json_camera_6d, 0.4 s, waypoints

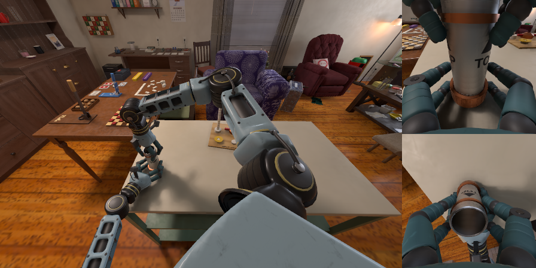R -223 86 592, 0 73 68, 90 30 -32, 38, tips 20 -27 130, 19 27 130, -19 27 130, -19 -27 130. L -224 142 642, 29 -51 81, 96 20 -22, 53, tips 19 35 131, 19 -34 131, -19 -36 131, -19 37 131. Base. Head -53 42. Camera 573, 0 -74 -68
{"right": {"position": [-0.223, 0.086, 0.592], "rotation": [0.441, -0.609, 0.659, 0.898, 0.301, -0.322], "gripper": 0.038, "thumb": [0.020, -0.027, 0.130], "index": [0.019, 0.027, 0.130], "middle": [-0.019, 0.027, 0.130], "ring": [-0.019, -0.027, 0.130]}, "left": {"position": [-0.224, 0.142, 0.642], "rotation": [0.050, -0.836, -0.546, 0.956, 0.197, -0.215], "gripper": 0.053, "thumb": [0.019, 0.035, 0.131], "index": [0.019, -0.034, 0.131], "middle": [-0.019, -0.036, 0.131], "ring": [-0.019, 0.037, 0.131]}, "base": [0.000, 0.000, 0.000], "head": [-0.933, 0.741]}

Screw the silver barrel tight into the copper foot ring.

{"right": {"position": [-0.224, 0.085, 0.591], "rotation": [-0.592, -0.545, 0.594, 0.806, -0.399, 0.437], "gripper": 0.037, "thumb": [0.019, -0.027, 0.130], "index": [0.019, 0.027, 0.130], "middle": [-0.019, 0.026, 0.130], "ring": [-0.019, -0.027, 0.130]}, "left": {"position": [-0.224, 0.142, 0.641], "rotation": [0.059, -0.837, -0.544, 0.959, 0.200, -0.203], "gripper": 0.054, "thumb": [0.019, 0.035, 0.131], "index": [0.019, -0.035, 0.131], "middle": [-0.019, -0.012, 0.126], "ring": [-0.019, 0.011, 0.126]}, "base": [0.000, 0.000, 0.000], "head": [-0.933, 0.741]}
